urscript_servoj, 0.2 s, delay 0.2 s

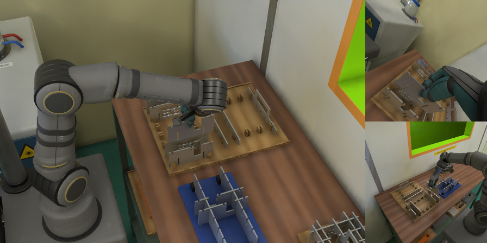R joints -33 3 -41 107 41 79 -109, 395 71 152, 1 2 -100, 0 100 2, 0, tips 13 34 104, 17 45 105, 4 46 105. Torso joints 492. Base. Camera 116 -702 1015, 22 65 -72, 95 -32 0
servoj([-0.5791, 0.0578, -0.7097, 1.8762, 0.7088, 1.3798, -1.9068])
rq_move(255)
set_thumb([0.013, 0.034, 0.104])
set_index([0.017, 0.045, 0.105])
set_middle([0.004, 0.046, 0.105])
set_torso([0.492])
set_base([0.000, 0.000, 0.0000])

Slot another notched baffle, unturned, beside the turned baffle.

servoj([-0.3848, 0.2546, -0.9004, 1.7317, 0.7695, 1.6416, -2.2165])
set_thumb([0.014, 0.045, 0.100])
set_index([0.017, 0.038, 0.103])
set_middle([0.004, 0.043, 0.104])
